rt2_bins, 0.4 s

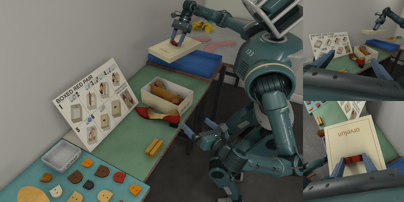R 485 -209 308, 28 42 -87, 83 -56 -1, 51. L 305 380 264, 68 -73 -7, -72 -64 -24, 110. Base. Camera 301 1042 924, 20 -74 -64, -97 -24 -3

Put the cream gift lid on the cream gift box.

0 89 163 132 129 127 185 146 128 128 128 128 128 128 0 128 128 128
